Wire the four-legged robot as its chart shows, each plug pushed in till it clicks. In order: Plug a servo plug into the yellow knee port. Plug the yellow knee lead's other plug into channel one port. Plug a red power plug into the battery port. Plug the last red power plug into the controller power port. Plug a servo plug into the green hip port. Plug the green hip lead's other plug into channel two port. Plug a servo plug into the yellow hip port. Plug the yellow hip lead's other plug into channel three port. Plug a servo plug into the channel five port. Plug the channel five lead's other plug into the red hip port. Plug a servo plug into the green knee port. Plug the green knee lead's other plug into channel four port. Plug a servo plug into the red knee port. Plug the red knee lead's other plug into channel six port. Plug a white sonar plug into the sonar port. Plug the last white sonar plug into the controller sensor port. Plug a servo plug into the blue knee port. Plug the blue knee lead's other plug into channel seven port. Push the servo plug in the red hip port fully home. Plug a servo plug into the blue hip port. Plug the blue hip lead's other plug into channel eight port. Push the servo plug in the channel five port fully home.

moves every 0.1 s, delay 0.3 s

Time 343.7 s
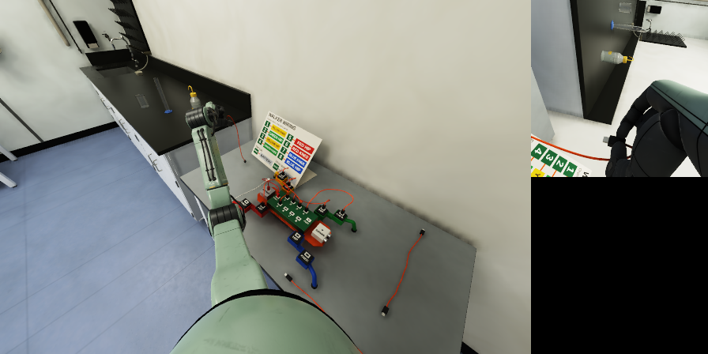C544 R454596441559549564430491571001t522540628i524567631m508554576r487552567e465620323 E500544

R517523454
R515530458499502500500
R514536461
R513539463
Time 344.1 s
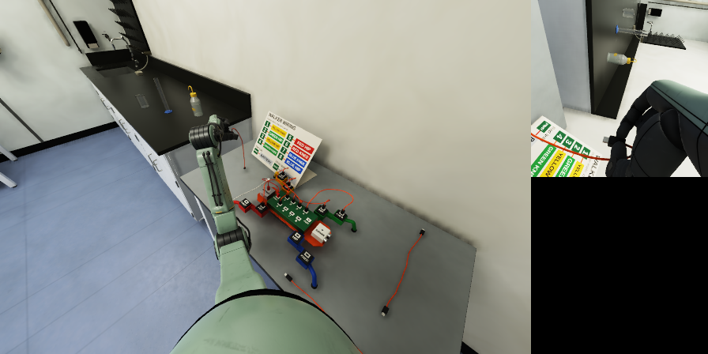C544 R461601420559548565430491571001t522540629i524567631m508554576r487552567e469636312 E500544

R512540464
R512540464
R511538466
R510537468
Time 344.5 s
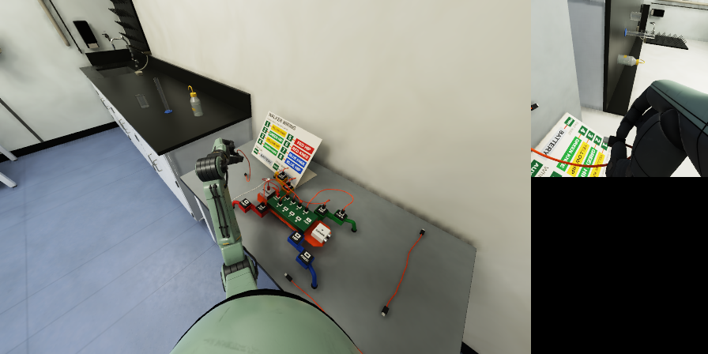C544 R467617402559548564430492571001t522540629i524567631m508554576r487552567e474651295 E500544

R509534471
R509532474
R507530480
R505529486t501506497i501494496
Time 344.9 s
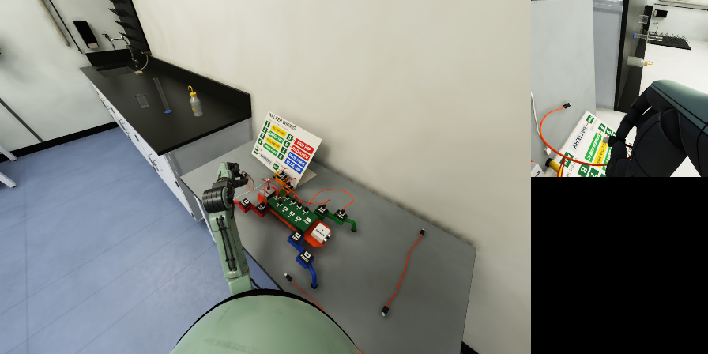C544 R471634387560549564430492571001t522540629i524567631m508554576r487552567e481663275 E500544

R502526492
R501523497t501504498i501496497
R500514500i501496498
R500506500t500504499m500500501r500499501
